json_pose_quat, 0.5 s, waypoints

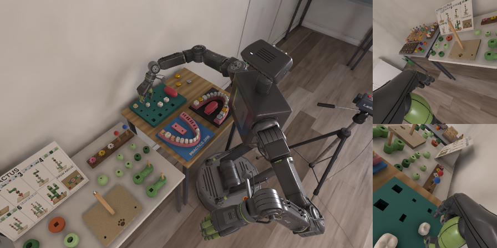R 552 -366 80, 0 0 -100, 79 61 0, 23, tips 15 21 124, 15 73 125, 6 44 74, -10 41 66, -21 39 60. L 334 486 327, 0 0 -100, -100 0 0, 96, tips 15 12 123, 21 -106 124, 4 -106 125, -13 -107 122, -28 -104 102. Base. Camera 487 647 1124, -12 -59 -80, -98 18 1
{"right": {"position": [0.552, -0.366, 0.080], "rotation": [0.001, -0.442, -0.897, -0.002], "gripper": 0.023, "thumb": [0.015, 0.021, 0.124], "index": [0.015, 0.073, 0.125], "middle": [0.006, 0.044, 0.074], "ring": [-0.010, 0.041, 0.066], "little": [-0.021, 0.039, 0.060]}, "left": {"position": [0.334, 0.486, 0.327], "rotation": [0.001, 0.707, -0.707, 0.000], "gripper": 0.096, "thumb": [0.015, 0.012, 0.123], "index": [0.021, -0.106, 0.124], "middle": [0.004, -0.106, 0.125], "ring": [-0.013, -0.107, 0.122], "little": [-0.028, -0.104, 0.102]}, "base": [0.000, 0.000, 0.000]}

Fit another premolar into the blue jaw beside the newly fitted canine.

{"right": {"position": [0.552, -0.366, 0.045], "rotation": [0.004, -0.438, -0.899, -0.005], "gripper": 0.019, "thumb": [0.015, 0.023, 0.124], "index": [0.015, 0.072, 0.125]}}
